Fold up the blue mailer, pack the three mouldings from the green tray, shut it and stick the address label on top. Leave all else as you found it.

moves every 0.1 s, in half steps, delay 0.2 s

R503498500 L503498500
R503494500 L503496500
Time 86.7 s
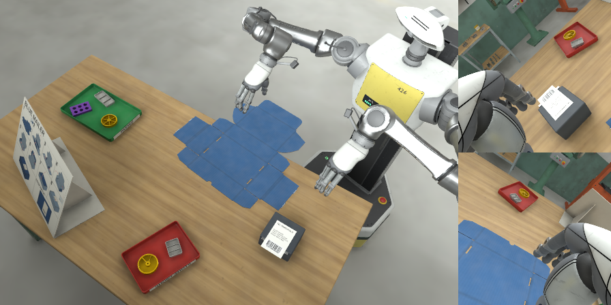C554 R531751487500600500428500431104t509490633i525612635m507613635r489613631e536732584 L588744402500600500572500569104t509510633i525388635m506387635r489387631e679712369

R503486500e498490497 L503488500e500490500
R503474500e498478497 L504474499e500478500
R504462499e498470494 L504462499e499470498
R506454501e498462494 L503454500e497462500
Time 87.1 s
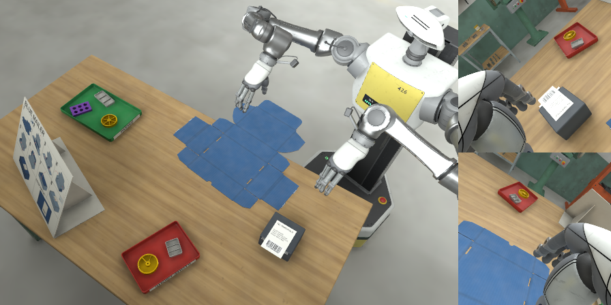C554 R531748487500600500428500431104t509490633i525612635m507613635r489613631e536729584 L588741402500600500572500569104t509510633i525388635m506387635r489387631e679710369

R503450500e498458494 L503450500e498456501
R503454500e498462494 L503454500e498460501
R503462500e498468494 L503462500e497466500
R503458500e498464497 L503460500e497464500
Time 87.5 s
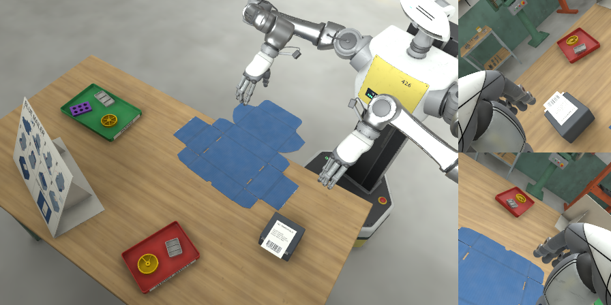C554 R531738487500600500428500431104t509490633i525612635m507613635r489613631e536720584 L588731402500600500572500569104t509510633i525388635m506387635r489387631e679700369

R503456500e498460497 L503456500e499460498
R504456499e498460497 L504454502e500460500
R504462499e499466496 L506462501e500466500
R503464500e498470497 L504466499e499470498
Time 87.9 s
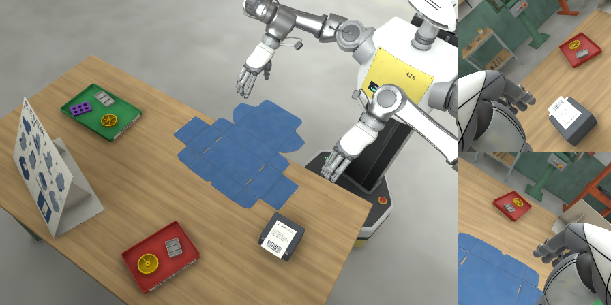C554 R531729487500600500428500431104t509490633i525612635m507613635r489613631e536711584 L588722402500600500572500569104t509510633i525388635m506387635r489387631e679691369

R503460500e498466497 L502462499e497466500
R503460500e498464497 L503462500e497464500
R503458500e498462497 L504458502e497462500
R504456499e498460497 L503454500e497460500
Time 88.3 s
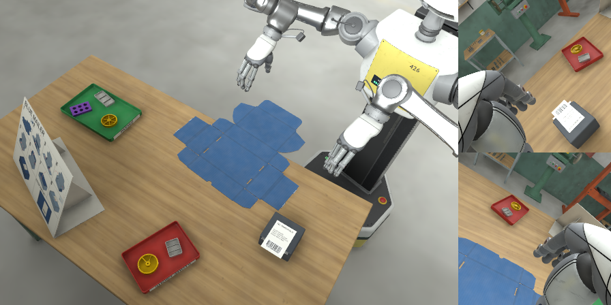C554 R531721487500600500428500431104t509490633i525612635m507613635r489613631e536703584 L588715402500600500572500569104t509510633i525388635m506387635r489387631e679683369

R506454501e498460494 L503454500e500458500
R503460500e498464497 L504460499e500464500
R503462500e498468497 L504464499e499468498
R503462500e498466497 L503464500e499466498
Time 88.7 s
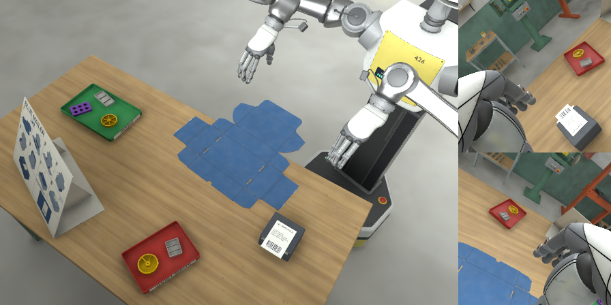C554 R531712487500600500428500431104t509490633i525612635m507613635r489613631e536694584 L588705402500600500572500569104t509510633i525388635m506387635r489387631e679674369

R503468500e499466498 L503468500e499466498
R503478500e499476498 L504478499e499478498
R506488501 L504490499
hold
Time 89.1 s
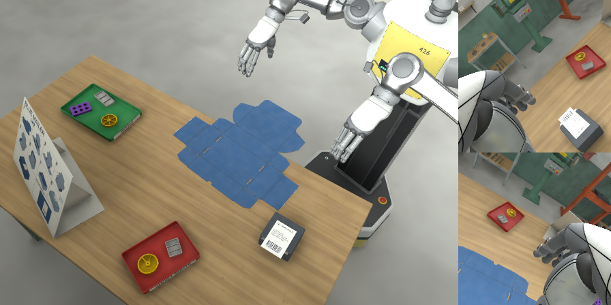C554 R531705487500600500428500431104t509490633i525612635m507613635r489613631e536686585 L588699402500600500572500569104t509510633i525388635m506387635r489387631e679667369

L503498500
hold
R503496500
hold
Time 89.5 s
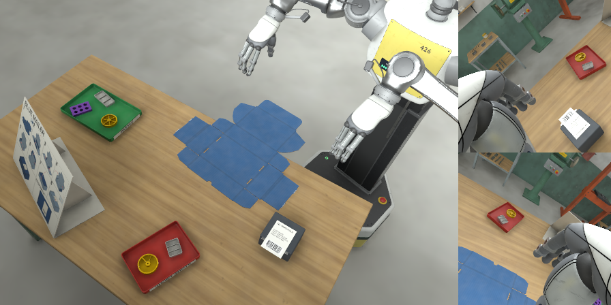C554 R531705487500600500428500431104t509490633i525612635m507613635r489613631e536686585 L588699402500600500572500569104t509510633i525388635m506387635r489387631e679667369

B501496500
B502490501
B504482503
B506473504
B508466504
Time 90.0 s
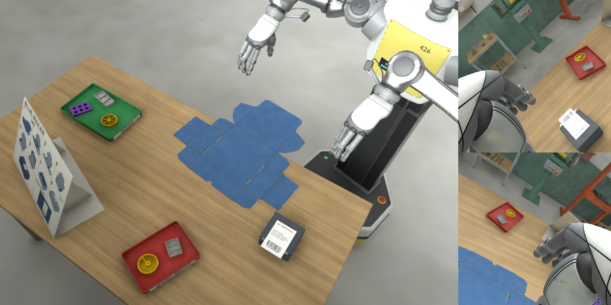C554 R530705488500600500428500431104t509490633i525612635m507613635r489613631e532686586 L587699403500600500572500570104t509510633i525388635m506387635r489387631e676667371

B510459505
B511453506
B512448507
B513444507
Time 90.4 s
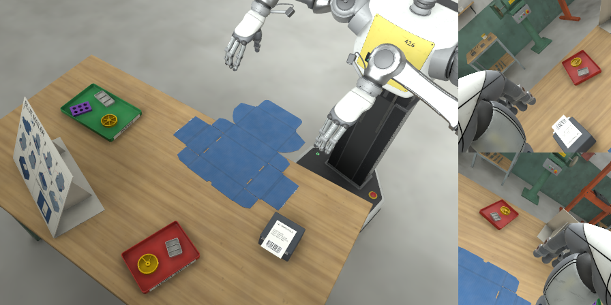C554 R516705495500600500429500429104t509490633i525612635m507613635r489613631e516686594 L574699411500600500571500571104t509510633i525388635m506387635r489387631e663667381

B514440508
B514438508
B515436508
B515435508
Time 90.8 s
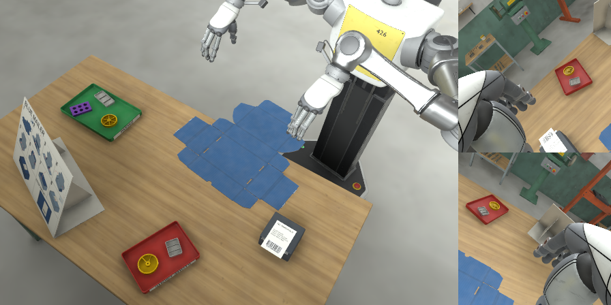C554 R495705505500600500431500428104t509490633i525612635m507613635r489613631e492686604 L555699422500600500569500572104t509510633i525388635m506387635r489387631e644667395

B515435508
B515437508
B514439508
B513443508
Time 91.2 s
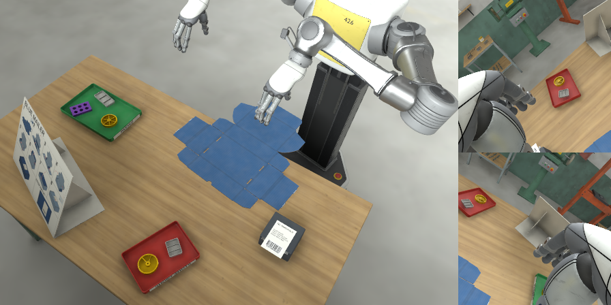C554 R470705517500600500433500426104t509490633i525612635m507613635r489613631e465686615 L532699435500600500567500574104t509510633i525388635m506387635r489387631e622667410

B513447507
B512452506
B510458505
B508464504
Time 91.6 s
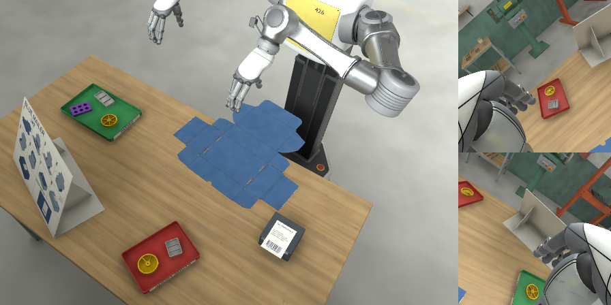C554 R449705526500600500434500425104t509490633i525612635m507613635r489613631e442686623 L513699446500600500566500575104t509510633i525388635m506387635r489387631e605667422

B506471504
B504479503
B503487502
hold
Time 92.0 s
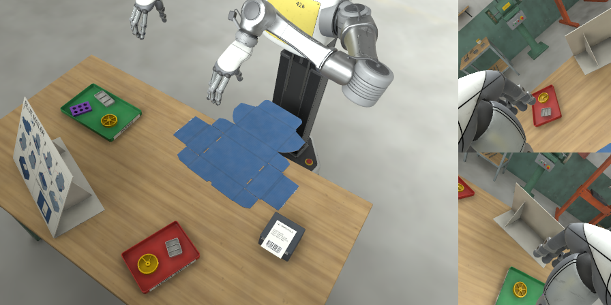C554 R436705531501600500435500424104t509490633i525612635m507613635r489613631e430686628 L501699452500600500565500576104t509510633i525388635m506387635r489387631e595667428

hold
hold
hold
hold
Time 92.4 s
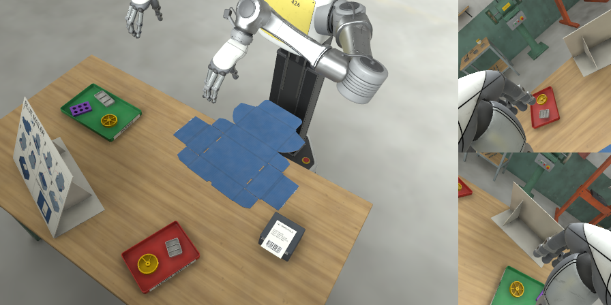C554 R435705531500600500435500424104t509490633i525612635m507613635r489613631e429686628 L500699452500600500565500576104t509510633i525388635m506387635r489387631e594667429

hold
hold
hold
hold
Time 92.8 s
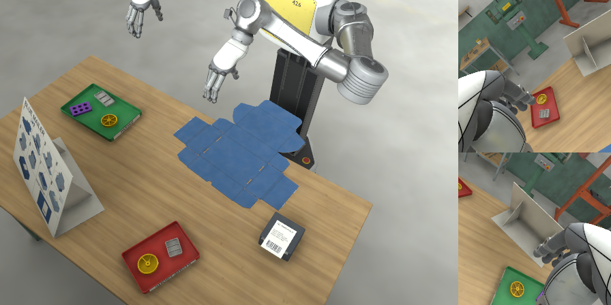C554 R434705531500600500435500424104t509490633i525612635m507613635r489613631e429686629 L500699453500600500565500576104t509510633i525388635m506387635r489387631e593667429

hold
hold
R510506497499500496500
R532520486495498484500e497512490
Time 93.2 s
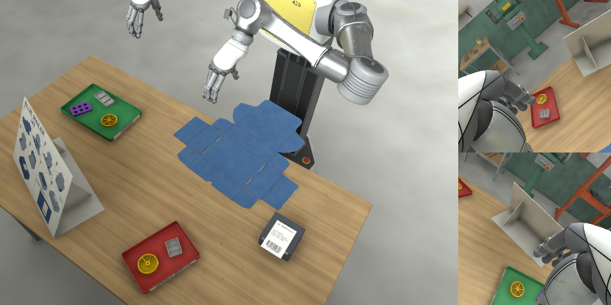C554 R434705531500600500435500424104t509490633i525612635m507613635r489613631e429686629 L500699452500600500565500576104t509510633i525388635m506387635r489387631e593667429

R564540472492496466500e495524486
R598556461489498446500e494540479
R632562455489502423500e495550476
R660556453491510402500e496564475
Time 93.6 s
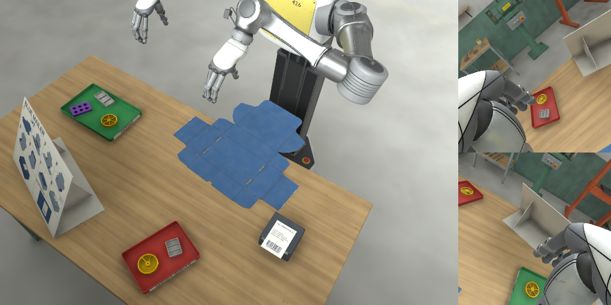C554 R445712527519598496438509422104t509490633i525612635m507613635r489613631e428691626 L500699453500600500565500576104t509510633i525388635m506387635r489387631e593667429

R679538457499520383500e499576473
R679512462511530363500e505586471
R660488459529540347500e512596473
R626476452551548336500e519602475
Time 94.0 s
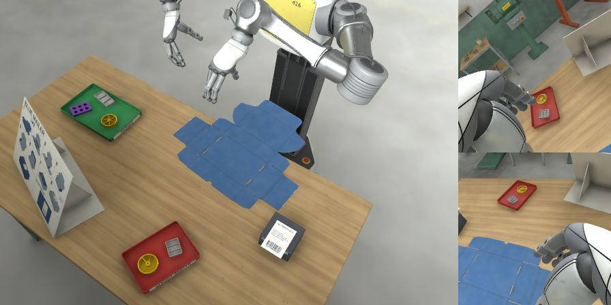C554 R482720516581557488453551428104t509490633i525612635m506613635r489613631e428706620 L500699452500600500565500576104t509510633i525388635m506387635r489387631e593667429

R582482440572554334500e527604479
R541512429595554335500e535608483
R517560424611552338500e543606487
R512616430622548350500e548600491
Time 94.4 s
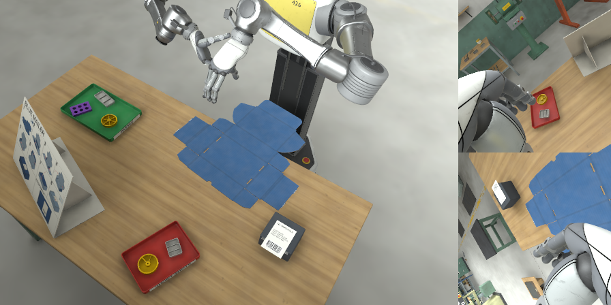C554 R506713503579459454529591469104t509490633i525612635m506613635r489613631e433727615 L500699453500600500565500576104t509510633i525388635m506387635r489387631e593667429

R526664452629540362500e552594493
R551690481628532375500e552582496
R576694510624526393500e549568495
R596682540615520413500e545556496
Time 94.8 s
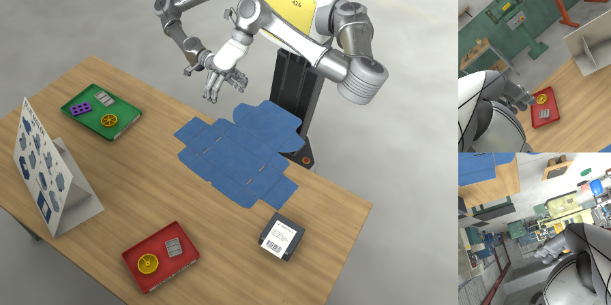C554 R507741488509482402598521505104t509490633i525612635m506613635r489613631e444748614 L500699453500600500565500576104t509510633i525388635m506387635r489387631e593667429

R600654559601514431500e539546495
R590616562583510447500e529532495
R574580554562504463500
R548546536539502478500
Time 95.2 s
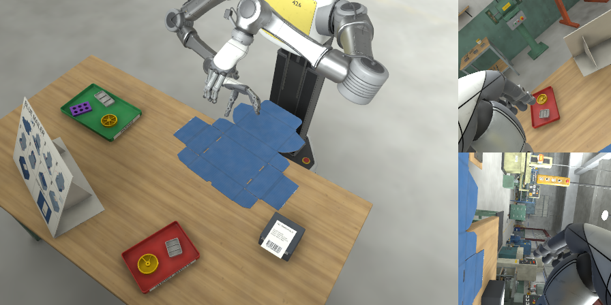C554 R527781497507556418591462482104t509490633i525612635m506613635r489613631e454759615 L500699452500600500565500576104t509510633i525388635m506387635r489387631e593667429

R521520517518500491500
hold
R501498502
hold
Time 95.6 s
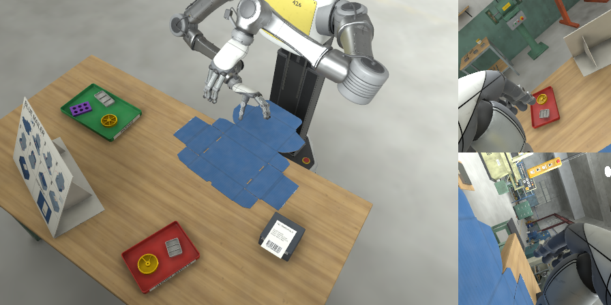C554 R535791504515573433584455470104t509490633i525612635m506613635r489613631e455760614 L500699452500600500565500576104t509510633i525388635m506387635r489387631e593667429

hold
hold
R501498502
hold
R501498502
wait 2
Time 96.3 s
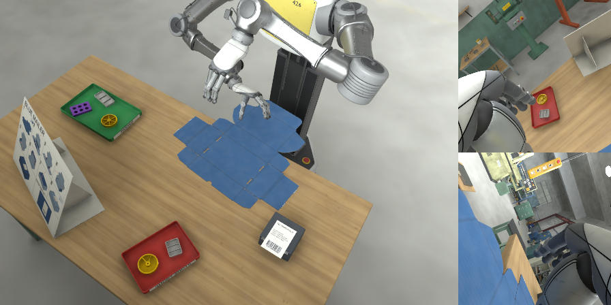C554 R535791504515573434585455470104t509490633i525612635m506613635r489613631e455760614 L500699452500600500565500576104t509510633i525388635m506387635r489387631e593667429

R488500501507504502500 L512538493499506498500
R476504501515508506500 L522578483499512496500
R472506499518508507500 L527592477498516494500
R470504500518508507500 L528590474498516494500
R470504500519508508500 L529592478499514496500
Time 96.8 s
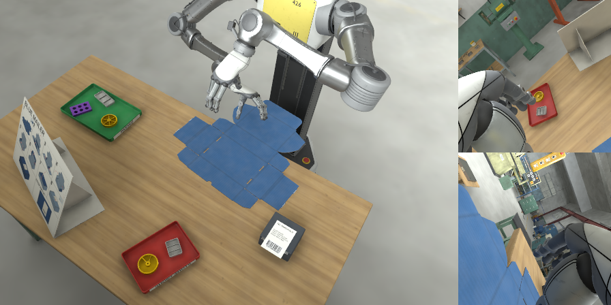C554 R531792504510579440584461463104t509490633i525612635m506613635r489613631e453758613 L503712449503600499570499571104t509510633i525388635m506387635r489387631e599675427

R470504500517508509500 L527590479499514496500
R470506500516510508500 L525590481498516494500e538546497
R468506501518510507500 L527590479496516495500e537542499
R468506501519508508500 L526590478498514497500
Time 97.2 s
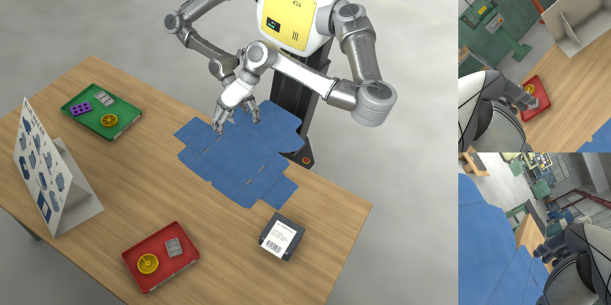C554 R523794505502587450584472453104t509490633i525612635m506613635r489613631e449754609 L509733444508600497578496562104t509510633i525388635m506387635r489387631e608687426

R470506500519508508500 L526592478499514496500
R470506500518508507500 L526590478498514494500
R470506500518508507500 L527590479498514494500
R470506500517508509500 L525590481499516496500
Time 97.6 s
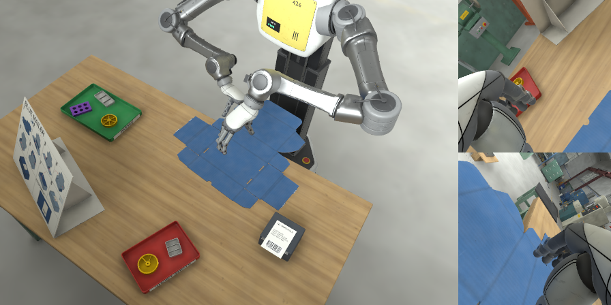C554 R516796505494593463581483445104t509490633i525612635m506613635r489613631e444750605 L515753438511599495584493553104t509510633i525388635m506387635r489387631e616697426

R470506500517508509500 L525590481498516497500e526538508
R470506500518508507500 L527590479496514495500
R468506501518510507500 L526590478498514494500
R468506501519510508500 L524590479499514496500
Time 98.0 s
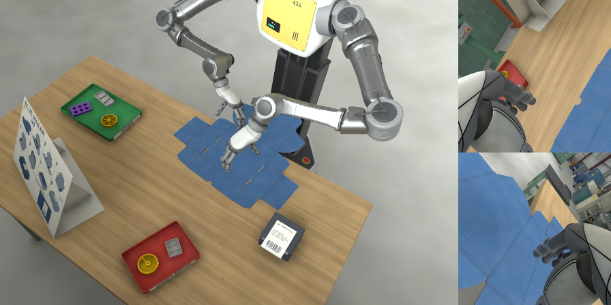C554 R509798505487596477579496438104t509490633i525612635m506613635r489613631e441745599 L520773433514599492590491543104t509510633i525388635m507387635r489387631e622706428

R470506500519508508500 L525590481498516497500
R469506499518508507500 L527590479496516495500e507532510
R472506499516508508500 L525584481498514494500
R483504501511504504500 L514548489
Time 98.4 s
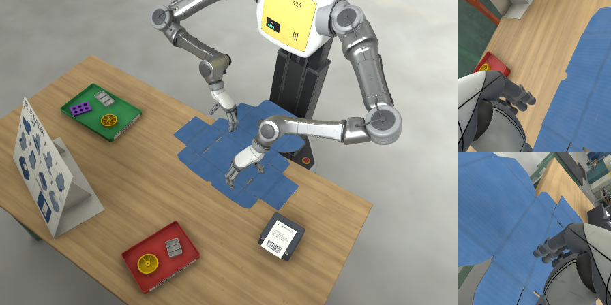C554 R501799506480598491574509433104t509490633i525612635m506613635r489613631e438740594 L526794428517598489594487532104t509510633i525388635m506387635r489387631e625714430

L506514498
L501498502498500501500
R501498504
hold
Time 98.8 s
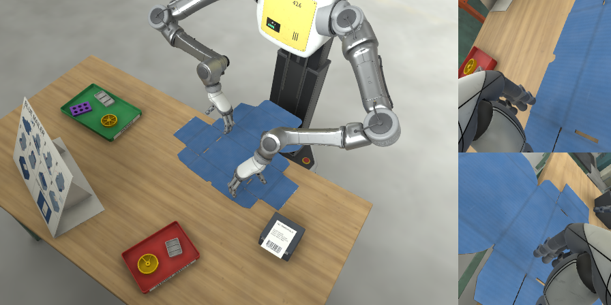C554 R499800506478598497573514433104t509490633i525612635m506613635r489613631e437739592 L528801426518598487595486529104t509510633i525388635m506387635r489387631e626717431

L500498503
hold
L501496504
hold
L500496503
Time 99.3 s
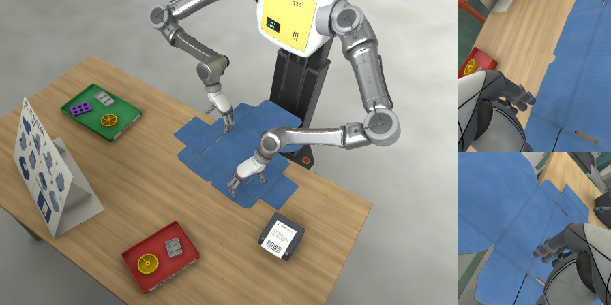C554 R499800506478598496573514433104t509490633i525612635m506613635r489613631e437739592 L528800427518598487595486529104t509510633i525388635m506387635r489387631e626717431

hold
L500498503
hold
R501510502 L501508502
R501528502 L501528502
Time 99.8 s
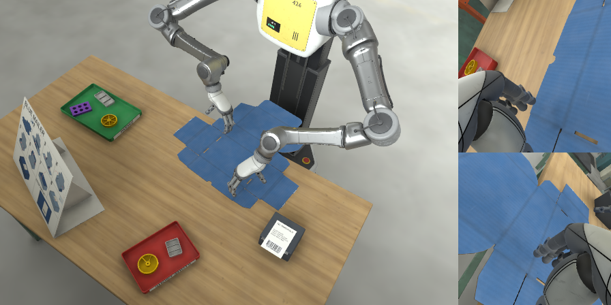C554 R499800506478598496573514433104t509490633i525612635m506613635r489613631e437739592 L528800427518598487595486529104t509510633i525388635m506387635r489387631e626717431

R500536500 L501536502
R500528500 L501528502
R501516502 L501516502500500500500
R501506502
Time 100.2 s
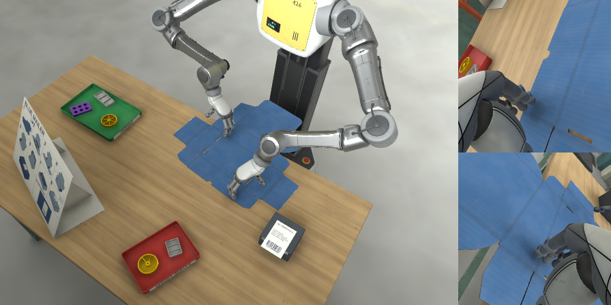C554 R499807505478598497573514433104t509490633i525612635m506613635r489613631e439742593 L528807427518598487595486529104t509510633i525388635m506387635r489387631e625721432

hold
hold
R487504500 L503502500
R473504498 L504502499
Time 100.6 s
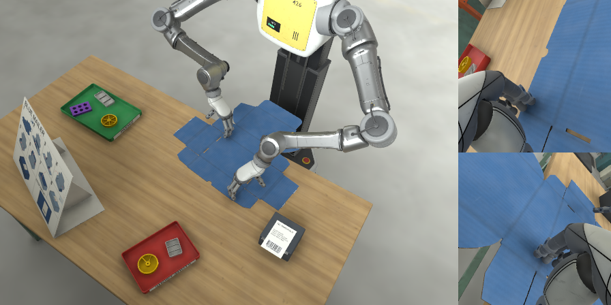C554 R499807505479598496573513433104t509490633i524612635m506612635r489613631e439742593 L528807427518598487595487529104t509510633i525388635m506387635r489387631e625722433

R455504494 L510502500502502499500
R441504492 L516502501
R436502488m499497501 L521502501500502497500
R438502487 L526502505500502497500
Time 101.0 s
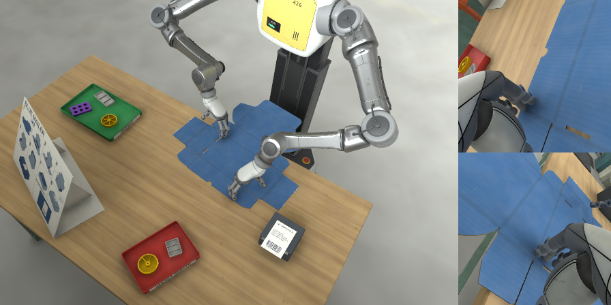C554 R491807504479598495573512433104t509490633i525613634m507615634r489613631e436738594 L529807427517598487595487528104t509510633i525387635m506385635r489387631e627721433

R441502482 L536502511m501503501
R442502476i500497501m499496501 L544502515502502499500i500502501m501503501
R443502471m499495501 L547502519
R446502468i499497501m499494501 L551502524500502497500m500503501
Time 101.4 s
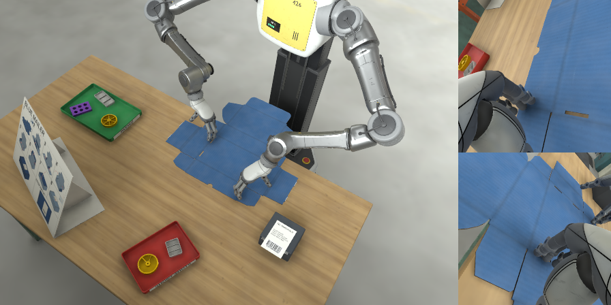C554 R478807500480598495573512433104t509490633i525614634m507616635r489613631e433731593 L536807428517598487596487527104t509510633i525387635m507386635r489387631e633720434

R452502464m499493501 L553502530500502497500
R461502462 L553502533500502497500m500503501e536486508
R471502469 L543502530i501499500e529486505
R480502477 L529504525502502499500m500503500e519496505
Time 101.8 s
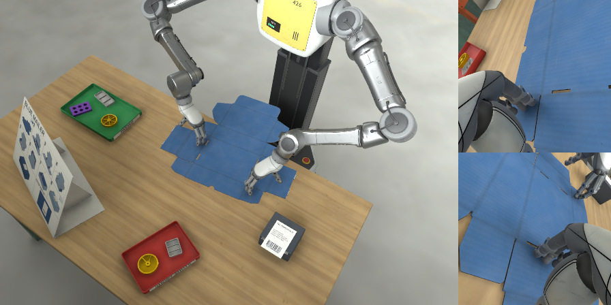C554 R469807492480598496573512433104t509490633i525612635m506610635r489613631e432727587 L546807434517598486596487525104t509510633i525389635m507387636r489387631e642718436

R490502487m500500501 L517502515i501499500e507498502
Ri499499500m500501500 Li500499500e497500500
Rm500502500 L502502503
Ri499500500m499503500
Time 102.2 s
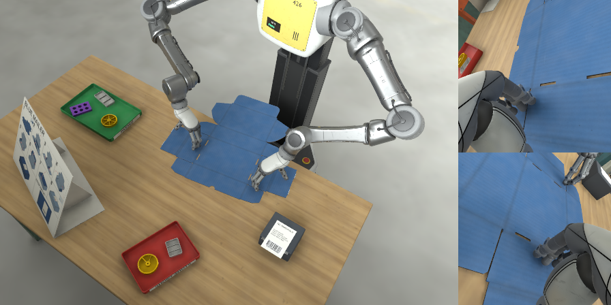C554 R466807488479598496573512433104t509490633i525611635m507609636r489613631e432726584 L550807437516598486596487525104t509510633i525388635m506388635r489387631e646718437

R496502505m499503500 L504500502500500497500m501501500
R491494522499502506500i499500500m500503500 L509492496499500496500
R486486541498500507500m500503500 L519484488496500495500
R483486563495500506500m501501500 L532484476490502497500i500501500m500500501
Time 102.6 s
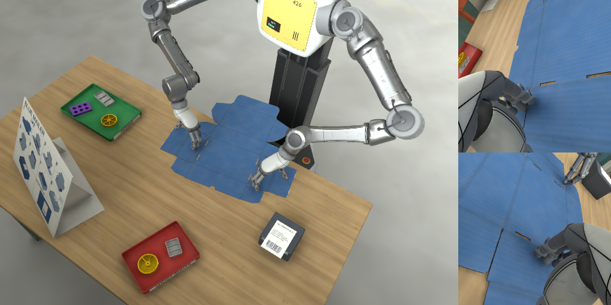C554 R465807490478597495572513432104t509490633i524612635m506612636r489613631e431726587 L551807436517597486596486525104t509510633i525387634m507388635r489387631e646717437

R478492580493498508500i501501500 L543492467488502497500m500499500
R474496585492498509500m500499500 L546498465488500497500
R475500579492498509500 L541502464488500497500
R482510556 L526510475
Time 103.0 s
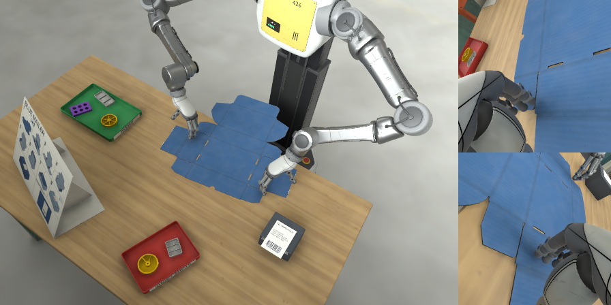C554 R460805505473596490572514432104t509490633i525613635m507613636r489613631e430723604 L559805429519596479596486525104t509510633i525388635m507388636r489387631e652712438

R489518531497500502500 L510514493
R487514500 L503510508
R483504478 L506502518500498500500
R477500470 L507500520500496500500i500501501
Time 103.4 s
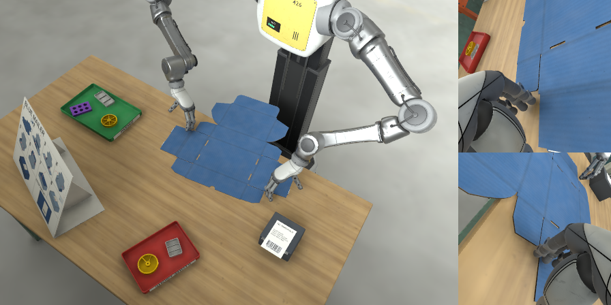C554 R457807512470595487572513432104t509490633i525612635m506613635r489613631e430722612 L563807426520595476596486525104t509510633i525388634m507388635r489387631e654713440

R472500466501504502500 L507500515500496500500i500500501
R464500459 L507498515500494500500
R459500456500504500500 L507498520500494500500
R460500450500504500500i499500500m501499500 L508500527499494498500
